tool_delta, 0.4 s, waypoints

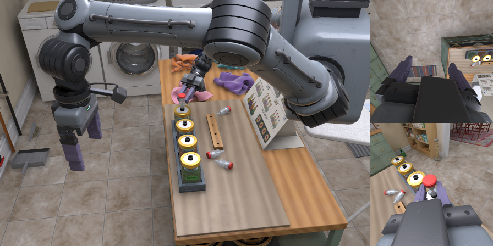R -33 924 1440, -46 39 -79, -86 0 50, 28. L -224 515 616, 0 100 0, 16 0 99, 94. Base. Camera 1121, -2 59 81, 100 3 0

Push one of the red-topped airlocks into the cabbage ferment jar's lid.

R491500504500499500472 L500500500
